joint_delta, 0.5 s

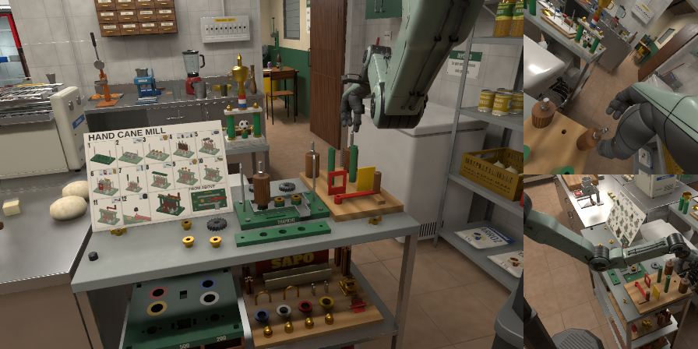R joints 50 41 68 11 -73 -18, 595 -532 181, -1 0 -100, 85 -53 -1, 57, tips 19 18 149, 31 94 150, 8 94 150, -13 48 79. Torso joints 834. Camera -122 492 515, 71 -59 -39, -66 -75 -5

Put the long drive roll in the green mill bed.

R505493406512604472501t500500500i500500500m500500500r500501499
